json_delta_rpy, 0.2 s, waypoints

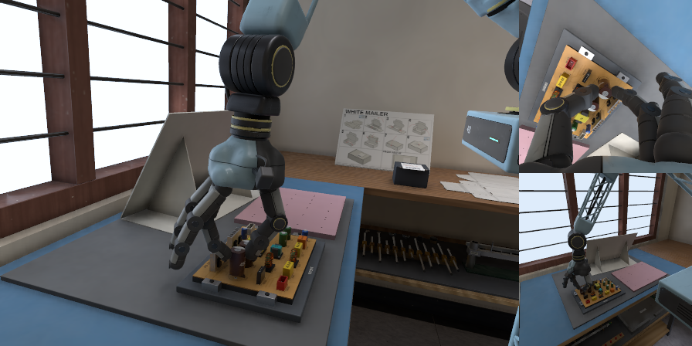R 541 360 87, 5 3 -100, 83 55 6, 18, tips 0 -23 175, 30 94 177, 0 19 178, -30 95 176. Base. Camera 346 827 330, 33 -92 -23, -94 -35 6

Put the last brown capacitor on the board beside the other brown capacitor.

{"arm": {"position": {"x": 0.8, "y": -0.5, "z": -4.2}, "rotation": {"roll": 0.0, "pitch": -0.1, "yaw": -0.1}, "grip": 0.02, "thumb": {"thumb_x": 0.0, "thumb_y": 16.0, "thumb_z": -6.0}, "index": {"index_x": 0.0, "index_y": 0.1, "index_z": -0.1}, "middle": {"middle_x": 0.0, "middle_y": -25.1, "middle_z": -11.0}, "ring": {"ring_x": 0.0, "ring_y": 0.8, "ring_z": -0.1}}, "base": {"forward": 0.1, "left": 0.0, "turn_left": 0.0}}
